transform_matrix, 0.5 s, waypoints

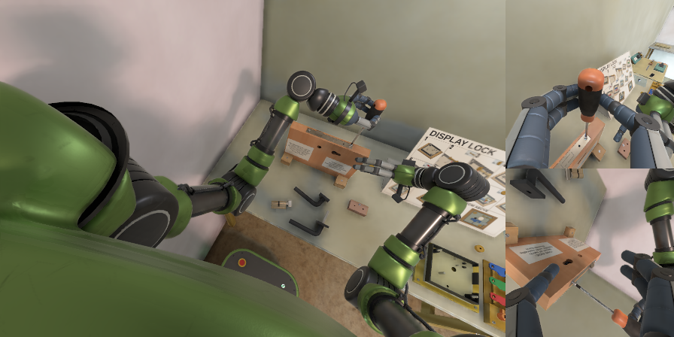R 548 -137 232, 6 91 -41, -47 39 79, 90, tips 0 -54 145, 12 53 147, -12 53 146. L 634 -81 372, 62 -72 -32, -76 -65 -2, 25, tips 0 21 144, 12 -21 146, -12 -21 146. Base. Camera 91 30 825, 43 22 -88, 46 -89 0
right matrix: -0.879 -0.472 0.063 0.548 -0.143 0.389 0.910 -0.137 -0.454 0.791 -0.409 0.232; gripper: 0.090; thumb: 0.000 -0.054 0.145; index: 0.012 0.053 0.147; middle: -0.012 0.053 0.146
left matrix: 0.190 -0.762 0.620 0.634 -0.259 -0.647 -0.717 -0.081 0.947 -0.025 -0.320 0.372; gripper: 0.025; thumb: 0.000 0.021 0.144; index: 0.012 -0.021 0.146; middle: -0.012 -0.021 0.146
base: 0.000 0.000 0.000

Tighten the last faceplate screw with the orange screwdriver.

right matrix: -0.879 -0.472 0.063 0.547 -0.144 0.388 0.910 -0.137 -0.454 0.791 -0.409 0.232; gripper: 0.089; thumb: 0.000 -0.055 0.145; middle: -0.012 0.052 0.146
left matrix: 0.286 -0.417 0.863 0.632 -0.157 -0.909 -0.387 -0.085 0.945 -0.025 -0.325 0.377; gripper: 0.010; thumb: 0.000 -0.007 0.131; index: 0.012 0.004 0.134; middle: -0.012 0.004 0.136
base: 0.000 0.000 0.001
